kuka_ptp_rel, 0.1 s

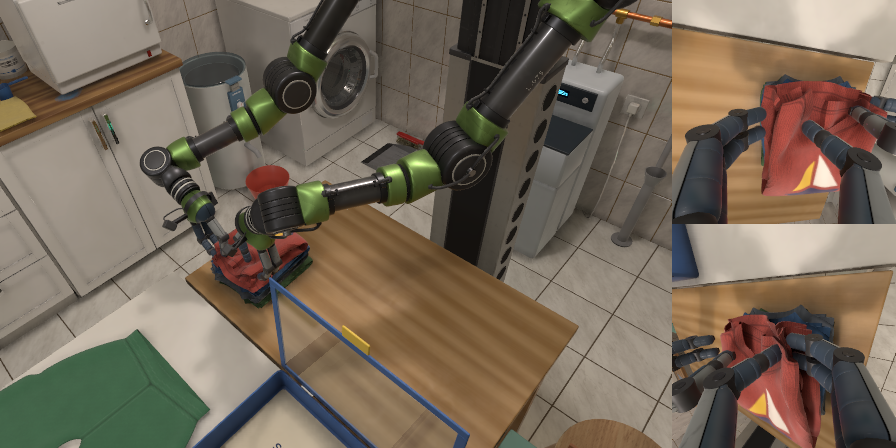R joints 22 33 44 65 -106 67, 610 -257 91, 3 51 -86, 5 -86 -51, 2, tips 0 -8 141, 12 11 144, -12 12 144. L joints -29 29 63 43 -67 110, 593 -152 110, 7 -15 -99, 2 -99 15, 38, tips 0 28 146, 12 -27 146, -12 -27 146. Torso joints 709. Base. Camera 955 486 909, -49 -52 -70, -68 73 -5

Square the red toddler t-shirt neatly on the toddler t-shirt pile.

R: PTP_REL {A1 -0.75, A2 -1.37, A3 3.76, A4 -1.82, A5 0.47, A6 1.97}
R: GRIP(3.7)
R: SET_thumb({thumb_x 0.0, thumb_y -3.7, thumb_z 1.6})
R: SET_index({index_x 0.0, index_y 3.1, index_z 1.0})
R: SET_middle({middle_x 0.0, middle_y 2.6, middle_z 1.0})
L: PTP_REL {A1 0.03, A2 0.22, A3 -0.60, A4 0.13, A5 0.26, A6 -0.31}
L: GRIP(37.2)
